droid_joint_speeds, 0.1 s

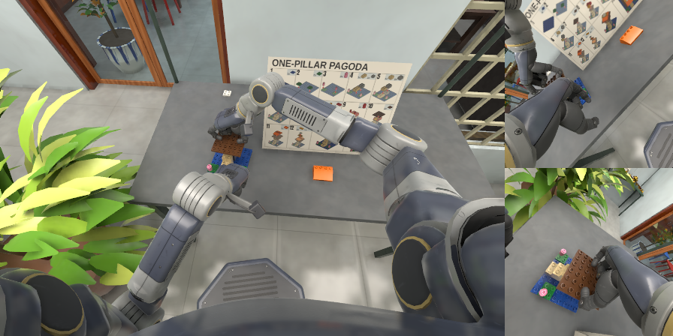R joints 21 63 -78 73 76 -61 -26, 531 15 94, -2 -3 -100, 34 94 -3, 32, tips 15 15 109, 16 79 108, 6 45 64, -10 42 58, -22 41 52. L joints 38 4 -79 121 -4 -86 12, 352 -1 88, 0 0 -100, -88 48 0, 21, tips 15 -22 125, 15 -72 126, 6 -43 74, -10 -40 66, -22 -39 59. Torso joints 538. Base. Camera 100 -8 643, 51 -6 -86, -12 -99 0

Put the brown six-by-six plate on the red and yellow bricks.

[0.00, 0.09, 0.06, 0.08, 0.02, -0.11, 0.08, 0.64, 0.000, 0.000, 0.000, 0.000, 0.000, 0.000, 0.000, 0.000, 0.000, 0.000, 0.000, 0.000, 0.000, 0.000, 0.000, 0.01, -0.01, 0.00, 0.00, -0.01, 0.00, -0.01, 0.78, 0.000, 0.000, 0.000, 0.000, 0.000, 0.000, 0.000, 0.000, 0.000, 0.000, 0.000, 0.000, 0.000, 0.000, 0.000, 0.000, 0.000, 0.000, 0.00]
